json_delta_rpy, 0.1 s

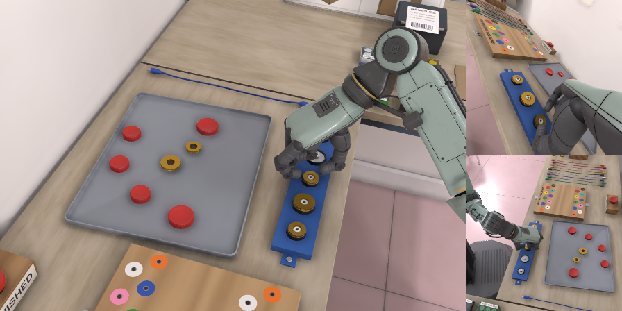R 355 -275 28, 0 0 -100, 99 17 0, 18, tips 23 29 129, 23 81 131, 8 53 81, -13 50 71. Camera 563 356 681, -8 -72 -69, -100 6 5

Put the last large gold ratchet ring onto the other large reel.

{"arm": {"position": {"x": 13.0, "y": -3.2, "z": 2.2}, "rotation": {"roll": 0.0, "pitch": 0.0, "yaw": -0.3}, "grip": 0.23, "middle": {"middle_x": 0.0, "middle_y": 0.4, "middle_z": 1.4}, "ring": {"ring_x": 0.0, "ring_y": -0.1, "ring_z": 1.1}}}
